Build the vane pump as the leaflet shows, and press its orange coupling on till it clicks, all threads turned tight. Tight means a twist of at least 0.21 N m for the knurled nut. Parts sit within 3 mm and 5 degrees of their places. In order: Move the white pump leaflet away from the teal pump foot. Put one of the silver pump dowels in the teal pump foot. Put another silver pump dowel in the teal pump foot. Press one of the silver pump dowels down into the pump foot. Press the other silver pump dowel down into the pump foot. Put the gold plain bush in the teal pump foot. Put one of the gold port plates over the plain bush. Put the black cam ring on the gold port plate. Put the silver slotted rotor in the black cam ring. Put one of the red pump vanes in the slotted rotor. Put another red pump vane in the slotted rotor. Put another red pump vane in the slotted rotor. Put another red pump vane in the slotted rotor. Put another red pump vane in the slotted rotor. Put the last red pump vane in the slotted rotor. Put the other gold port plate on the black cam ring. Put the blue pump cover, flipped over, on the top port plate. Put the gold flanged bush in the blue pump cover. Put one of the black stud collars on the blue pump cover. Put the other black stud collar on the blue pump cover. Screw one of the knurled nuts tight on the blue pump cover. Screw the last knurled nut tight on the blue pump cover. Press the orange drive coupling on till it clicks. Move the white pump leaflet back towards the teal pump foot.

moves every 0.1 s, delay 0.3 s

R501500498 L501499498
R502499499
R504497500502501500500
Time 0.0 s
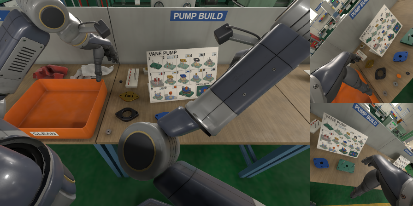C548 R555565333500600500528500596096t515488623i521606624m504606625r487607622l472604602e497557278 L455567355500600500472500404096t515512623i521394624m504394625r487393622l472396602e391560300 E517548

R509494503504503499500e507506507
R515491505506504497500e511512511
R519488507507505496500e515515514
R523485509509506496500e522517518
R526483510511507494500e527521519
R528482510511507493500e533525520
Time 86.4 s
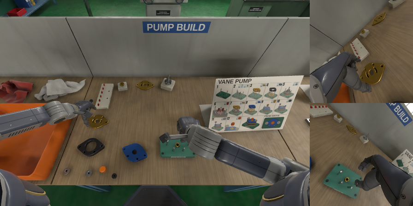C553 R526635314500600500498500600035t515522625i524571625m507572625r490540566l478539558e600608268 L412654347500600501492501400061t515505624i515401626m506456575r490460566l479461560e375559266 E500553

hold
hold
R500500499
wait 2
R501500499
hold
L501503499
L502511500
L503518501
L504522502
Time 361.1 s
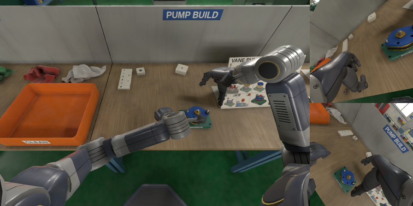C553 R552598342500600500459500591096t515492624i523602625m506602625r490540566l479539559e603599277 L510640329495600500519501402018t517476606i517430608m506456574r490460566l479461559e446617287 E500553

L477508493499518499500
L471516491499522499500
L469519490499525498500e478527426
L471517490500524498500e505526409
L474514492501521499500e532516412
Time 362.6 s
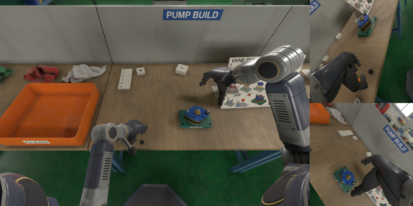C553 R552598342500600500459500591096t515492624i523602625m506602625r490540566l479539559e603599278 L478658320501600500432501426018t517476606i517430608m506456574r490460566l479461559e456627228 E500553

L500501499
L502509499
L504517499
L505520499
L504520499
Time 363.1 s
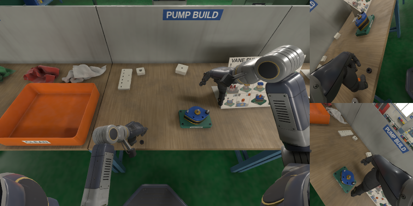C553 R552598342500600500459500591096t515492624i523602625m506602625r490540566l479539559e603599278 L477662319500600500431500428018t517476606i517430608m506456574r490460566l479461559e457627228 E500553

L502518500500501500500
L500514500
L499507499
hold
hold
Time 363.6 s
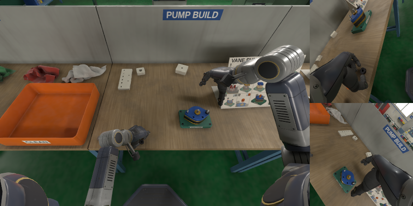C553 R552598342500600500459500591096t515492624i523602625m506602625r490540566l479539559e603599278 L480672319500600500430499428018t517476606i517430608m506456574r490460566l479461559e457627226 E500553

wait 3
L500501499i500500501
hold
hold
Lt500496500i500504501
Lt500495500
Li500505500
L499501499i500505500
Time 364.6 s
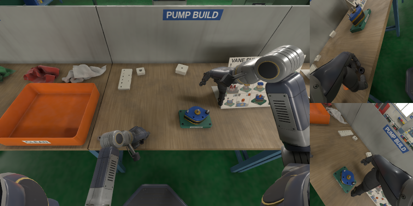C553 R552598342500600500459500591096t515492624i523602625m506602625r490540566l479539559e603599278 L480674319500600500430500428017t517476606i517431607m506456574r490460566l479461559e458627226 E500553

Lt500498500i500505500
Lt500498500i500504500
Lt500501500i500501500
Lt500499499i500502499m500500498r500500498l500500499
Lt500498499m500500497r500500497l501500497
Lt501496499i501504499m500500497
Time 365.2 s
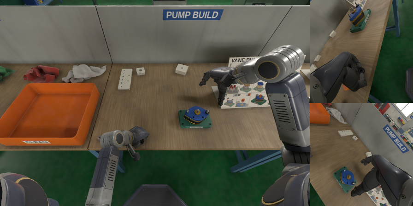C553 R552598342500600500459500591096t515492624i523602625m506602625r490540566l479539559e603599278 L480674319500600500430500428009t517471606i518438607m507456574r490460566l479461559e457627226 E500553

Lm500500497r500500497l501500498
Lm500500497r500500497l500500498
Lm500500497l500500498
L499498499m500500497r500499497l500500498
L499495499
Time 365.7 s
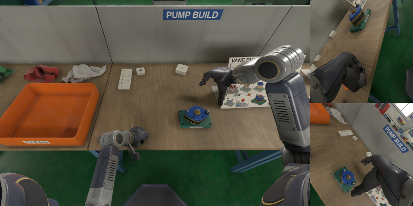C553 R552598342500600500459500591096t515492624i523602625m506602625r490540566l479539559e603599278 L480674319500600500430500428008t518470606i518438607m507456570r491460562l479461556e457627226 E500553

L499491499i500505498m500500497r499499498l500499498
L499489499
L500488499
L500488499r500499499l500499499
L499492500
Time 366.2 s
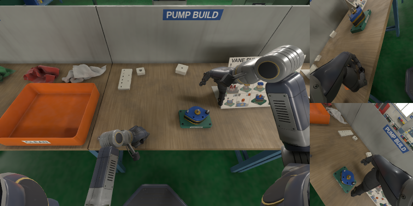C553 R552598342500600500459500591096t515492624i523602625m506602625r490540566l479539559e603599278 L480672319500600500430500428007t518469606i518438608m507456566r490459558l479460553e457627226 E500553

hold
hold
hold
L507497503
L515493508
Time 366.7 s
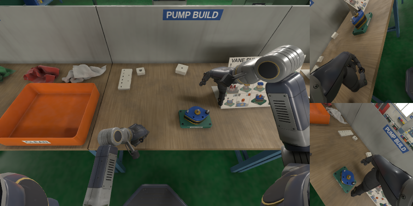C553 R552598342500600500459500591096t515492624i523602625m506602625r490540566l479539559e603599278 L480668319500600500430500428007t518469606i518438608m507456564r490458557l478459552e456627227 E500553

L522489512
L528487515501499500500
L534484518
L537483520501500500500
L539482522
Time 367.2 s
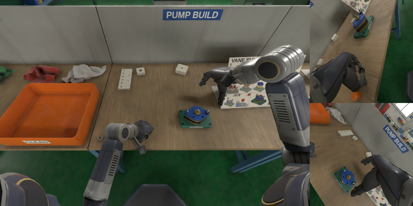C553 R552598342500600500459500591096t515492624i523602625m506602625r490540566l479539559e603599278 L486665323499600500430499428007t518469606i518438608m507456564r490458557l478459552e450629233 E500553

L540481522501500499500
L541480522e498480563
L541480522502500499500t498498499i501505498m500499500e509478557
L541481522
L540481522501499500500
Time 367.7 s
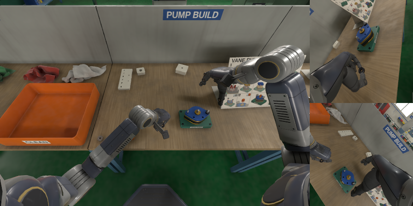C553 R552598342500600500459500591096t515492624i523602625m506602625r490540566l479539559e603599277 L509655336498600501430500428007t518469606i518438608m507456564r490458557l478459552e434626265 E500553

L539481521501499500500
L537483520
L531490517501500499500
L524497514
L513506507
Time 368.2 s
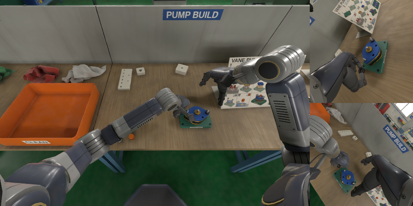C553 R552598342500600500459500591096t515492624i523602625m506602625r490540566l479539559e603599277 L531645349497600503431500428008t517469606i518438608m507455564r490458557l478459552e444613292 E500553

L504511502
L499509500501500500500
hold
hold
hold
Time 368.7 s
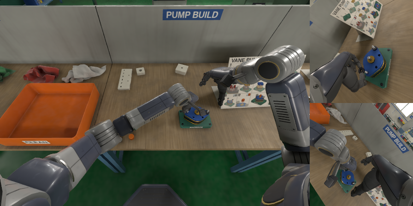C553 R552598341500600500459500591096t515492624i523602625m506602625r490540566l479539559e603599277 L540647355498600504431501428008t517469606i518438608m507455564r490458557l478459552e454607298 E500553

hold
hold
L499498499
hold
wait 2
L499502498501500500500
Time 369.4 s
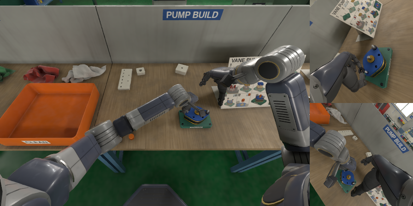C553 R552598341500600500459500591096t515492624i523602625m506602625r490540566l479539559e603599277 L540647355498600504431501428008t517469606i518438608m507455564r490458557l478459552e454607297 E500553

L499505497502500500500
L499505498
L499503499
L499502499
L499502499
L499502499
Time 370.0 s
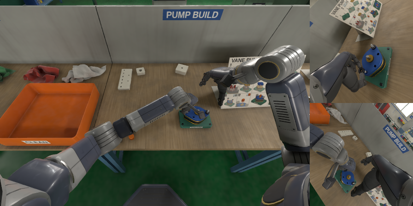C553 R552598341500600500459500591096t515492624i523602625m506602625r490540566l479539559e603599277 L540649355498600506431503428008t517469606i518438608m507455564r490458557l478459552e454608297 E500553

L499502498
hold
hold
hold
L499504499t501498499i501505497
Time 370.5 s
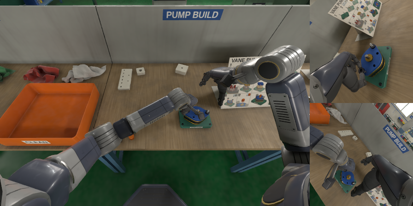C553 R552598341500600500459500591096t515492624i523602625m506602625r490540566l479539559e603599277 L540650354498600506431503428008t517469606i518438608m507455564r490458557l478459552e454608296 E500553

L499509499
L499511499
L499509499
L499505499
hold
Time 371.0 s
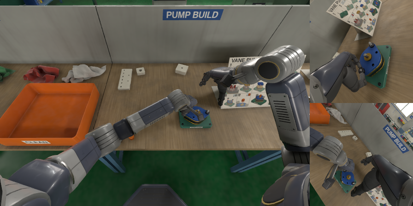C553 R552598341500600500459500591096t515492624i523602625m506602625r490540566l479539559e603599277 L540653355498600506431502428008t518469607i518438608m507455564r490458557l478459552e454609296 E500553

hold
Rt500504500i500498500m500496500 Lt500499499i501504498
Rt500512500i500490500m500488500 Lt500499500i500501500
Rt500512500i501490500m500488500 Lt500501500i500499500
Rt500511500i501491500m500488500 Lt500502500i500498500
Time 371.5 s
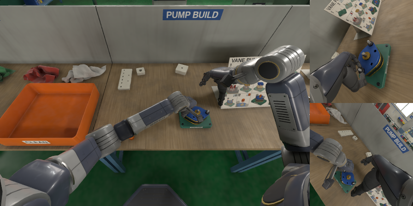C553 R552598341500600500459500591095t515492624i523602626m506602625r490540566l479539559e603599277 L540655355498600506431502428008t518469606i518438608m507455564r490458557l478459552e454609295 E500553

Rt500512500i500490500m500488500 Lt500504500i500497500
Rt500512500i500490500m500488500 Lt499505500i499496500
Rt500511500i500490500m500490500 L499500499i499495500m500501504r500502503l500500502
Rt500502500i500491500 Lm500501507r500501506l500500503
Rt500502500i500495500 Lm500501507l500501503
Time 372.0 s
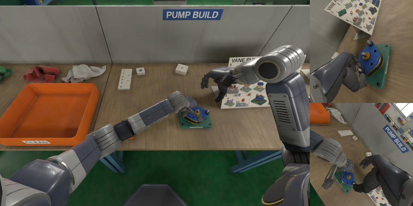C553 R552598341500600500459500591058t515511625i524585626m506583626r490540566l479539559e603599277 L540655355498600506431503428013t518473607i518435608m507455564r490458557l478459552e454609295 E500553

Rt500502499i500498499m500498499 Lm500500505r500501503l501503504
Rt501513498i499494499m500493498r500500498l500500498 Lr500500502l501502504
Rt500503500i500497500m500498500r500501500l501500500 Lm500500502r500500502
Rt500498501i500500501m500502501r500500501l500500501 Lm499500502r500500502
Ri500502500r500500501 Lr500500502l500500501
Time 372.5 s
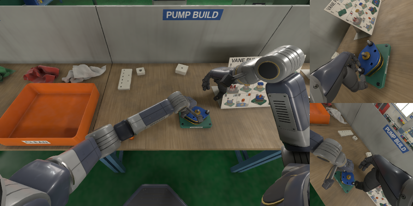C553 R552598342500600500459500591042t515518624i524576626m506575625r490540566l479539559e603599277 L540655355498600506431503428017t517475607i517431608m507456572r490460563l478460556e454609295 E500553

Rt500497500 Ll500500501
hold
L499497499
L498488499e498494506
L496477499e496493508
L489467500
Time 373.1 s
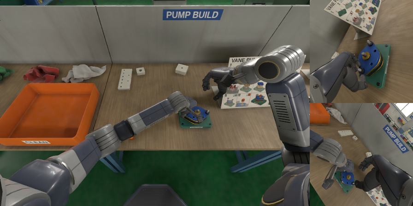C553 R552598342500600500459500591040t515519624i523574625m506574625r490540566l478539560e603599277 L540655355498600506431503428017t517476607i517430608m506456575r490460566l479461559e454609295 E500553

L480461500
R499498499 L466460501499500500500
R497499498 L453462502499499500500
R488504497500499500500 L447463503499499500500
R478511495500498500500 L445464503498499500500
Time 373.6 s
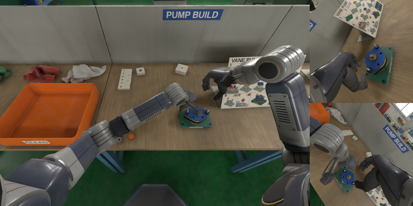C553 R552598341500600500459500591040t515519624i523574625m506574625r490540566l478539560e603599277 L537644355498600506431503428017t517476607i517430608m506456575r490460566l479461559e450607298 E500553

R468517493500497500500 L444464503498499500500e471495500
R459521491500495500500 L444464503499499500500e471492501
R451525489501494500500 L444464503499498500500
R445528488501494500500 L445463503
R442529488500494500500e477511512 L445463503498499500500
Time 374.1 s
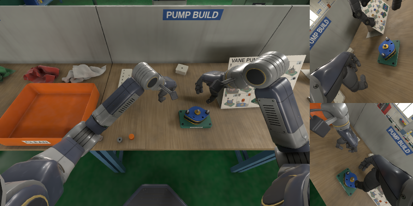C553 R546601340500600500457500590040t515519624i523574625m506574625r490540566l478539560e600602278 L511623356499600504433502426017t517476607i517430608m506456575r490460566l479461559e434608296 E500553

R441529488500494500500e477509514 L445463503498499500500
R442530488500493500500e474509513 L445464504499499500500
R442530488500493500500e472509512 L446464503499499500500
R442530487501494500500e470507513 L448465503499498499500
R442530487501494500500e469505514 L451467502
